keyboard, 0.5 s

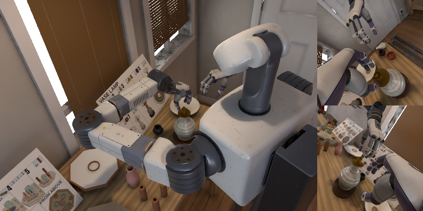R 168 834 974, -41 87 -26, -88 -46 -14, 54, tips 15 13 124, 24 82 125, 6 81 126, -10 40 66, -21 39 59. L 33 826 902, 2 100 2, -70 3 -71, 37, tips 15 -21 124, 24 -73 126, 6 -73 125, -10 -40 65, -21 -39 58. Base. Camera 1066, -6 67 74, 100 9 0

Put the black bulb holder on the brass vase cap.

R> a106 r3 s6 i6 q18 l6 L> a54 r31 s42 k1 q14 l10 x1 middle 0 1 0 ring 0 0 1 little 0 -1 1
